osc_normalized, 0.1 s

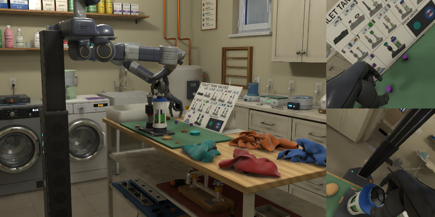R 441 -78 242, 0 0 -100, -99 15 0, 37, tips 15 11 124, 15 83 125, 6 44 74, -10 40 66, -21 39 59. L 670 138 68, 0 0 -100, -98 19 0, 21, tips 15 -21 124, 15 -72 125, 6 -43 74, -10 -40 66, -22 -39 60. Base. Camera -468 -1840 451, 46 87 -15, 88 -47 0

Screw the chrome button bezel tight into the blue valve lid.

[0.000, -0.002, 0.000, 0.000, 0.000, 0.000, 0.38, 0.000, 0.000, 0.000, 0.000, 0.000, 0.000, 0.000, 0.000, 0.000, 0.000, 0.000, 0.000, 0.000, 0.000, 0.000, 0.000, 0.000, 0.000, 0.000, 0.000, 0.000, 0.56, 0.000, 0.000, 0.000, 0.000, 0.000, 0.000, 0.000, 0.000, 0.000, 0.000, 0.000, 0.000, 0.000, 0.000, 0.000, 0.000, 0.000, 0.000]
